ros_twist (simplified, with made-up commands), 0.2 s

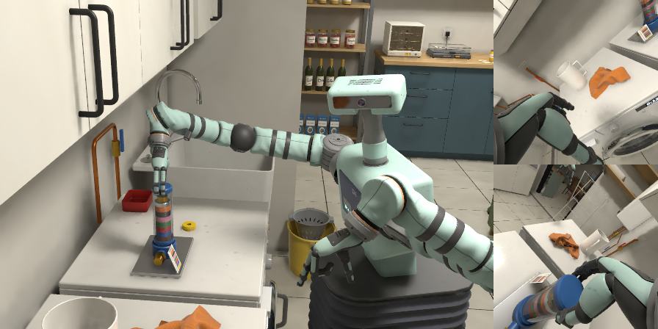R 636 -122 227, -1 0 -100, 19 98 0, 55, tips 10 4 104, 20 72 105, 5 72 105. L 337 449 267, 0 0 -100, -100 0 0, 61, tips 13 10 103, 13 -89 104, 5 -37 63. Base. Camera 641 1286 832, -16 -92 -36, -99 16 2

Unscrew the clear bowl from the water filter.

right_twist: {linear: {x: 0.001, y: -0.006, z: -0.002}, angular: {x: 0.00, y: 0.01, z: -2.03}}
right_gripper: {position: 0.059}
right_thumb: {thumb_x: -0.003, thumb_y: -0.015, thumb_z: -0.001}
right_index: {index_x: 0.000, index_y: 0.018, index_z: 0.000}
right_middle: {middle_x: 0.000, middle_y: 0.018, middle_z: 0.000}
left_twist: {linear: {x: -0.001, y: -0.002, z: 0.001}, angular: {x: 0.00, y: 0.00, z: 0.00}}
left_gripper: {position: 0.061}
left_thumb: {thumb_x: 0.000, thumb_y: 0.000, thumb_z: 0.000}
left_index: {index_x: 0.000, index_y: 0.000, index_z: 0.000}
left_middle: {middle_x: 0.000, middle_y: 0.000, middle_z: 0.000}
cmd_vel: {linear: {x: 0.000, y: 0.000}, angular: {z: 0.00}}
